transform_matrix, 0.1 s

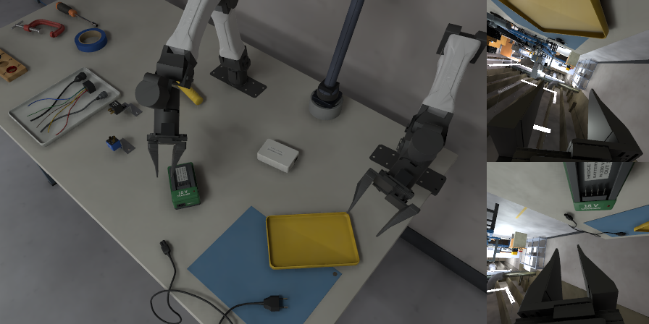R 531 -137 927, 64 46 -62, -71 67 -23, 31. L 352 302 921, 94 -10 -33, 3 98 -20, 75. Camera 847 389 1713, -46 -40 -79, -63 78 -3
right matrix: -0.302 -0.708 0.638 0.531 -0.585 0.667 0.462 -0.137 -0.752 -0.234 -0.616 0.927; gripper: 0.031
left matrix: -0.339 0.033 0.940 0.352 -0.178 0.979 -0.098 0.302 -0.924 -0.201 -0.326 0.921; gripper: 0.075

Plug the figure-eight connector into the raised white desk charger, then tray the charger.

right matrix: -0.263 -0.762 0.592 0.568 -0.640 0.597 0.484 -0.111 -0.722 -0.252 -0.645 0.914
